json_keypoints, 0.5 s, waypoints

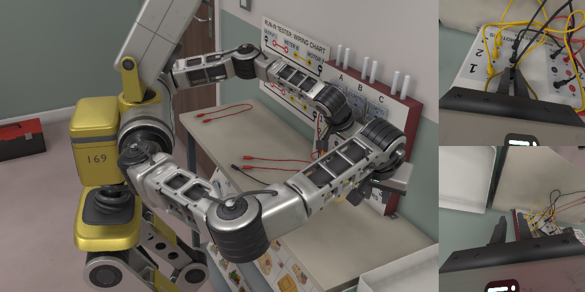R 522 -300 234, 29 37 -88, -79 61 0, 23. L 610 -19 165, 55 17 -82, -30 95 0, 10. Base. Camera 111 -972 798, 10 85 -52, 99 -13 -1
{"right": {"points": [487.2, -344.1, 339.8, 539.3, -313.0, 234.0, 504.9, -286.4, 233.8]}, "left": {"points": [544.1, -39.4, 263.4, 605.4, -4.7, 165.1, 614.3, -33.5, 165.1]}, "base": [0.0, 0.0, 0.000]}

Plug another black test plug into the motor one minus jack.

{"right": {"points": [487.5, -344.3, 339.9, 539.5, -313.2, 234.0, 505.1, -286.6, 233.9]}, "left": {"points": [553.9, -33.7, 261.5, 619.0, -3.2, 164.9, 625.0, -22.6, 165.0]}, "base": [0.1, 0.0, 0.000]}
